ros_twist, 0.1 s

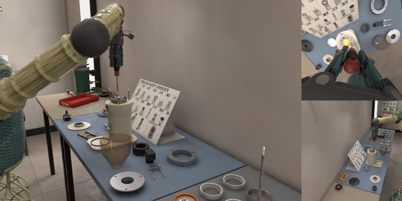R 628 -130 419, -2 0 -100, -62 -79 1, 31. Base. Camera 151 -1365 594, 46 85 -27, 88 -48 -1

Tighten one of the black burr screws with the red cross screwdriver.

twist: {linear: {x: 0.000, y: -0.001, z: -0.019}, angular: {x: 0.00, y: 0.00, z: 0.00}}
gripper: {position: 0.000}
cmd_vel: {linear: {x: 0.000, y: 0.000}, angular: {z: 0.00}}
